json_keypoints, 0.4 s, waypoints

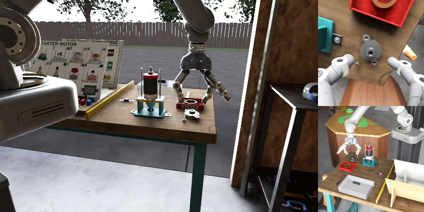R 572 -218 79, -1 0 -100, 59 -81 -1, 68, tips 0 -47 176, 30 125 157, 0 44 178, -30 124 157. Base. Camera -167 -529 329, 79 50 -34, 54 -84 1
{"arm": {"points": [572.6, -218.1, 199.5, 546.2, -182.1, 79.7, 597.6, -253.3, 79.2], "thumb": [0.0, -46.7, 175.9], "index": [30.3, 124.7, 156.9], "middle": [0.0, 44.5, 178.1], "ring": [-30.3, 124.4, 157.0]}, "base": [0.0, 0.0, 0.000]}

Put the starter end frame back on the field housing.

{"arm": {"points": [571.9, -218.6, 145.5, 545.9, -182.3, 25.7, 597.6, -254.4, 25.4], "thumb": [0.0, -47.4, 175.9], "index": [30.3, 125.1, 157.2], "middle": [0.0, 44.8, 178.1], "ring": [-30.3, 124.5, 157.3]}}
